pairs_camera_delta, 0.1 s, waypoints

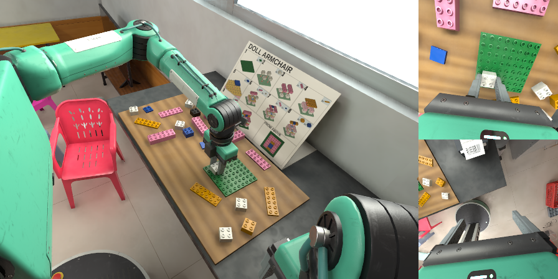R 106 229 316, -8 72 69, 39 66 -64, 110. L 25 85 792, -7 72 70, 55 61 -57, 31. Base. Camera 642, 8 -72 -69

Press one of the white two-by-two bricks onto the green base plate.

R: position x=+2 y=+0 z=+1 | L: position x=+0 y=+1 z=+2 rotation rx=-0.2 ry=-0.4 rz=+0.4 grip=+10 | base forward=+0 left=+0 turn_left=+0.0
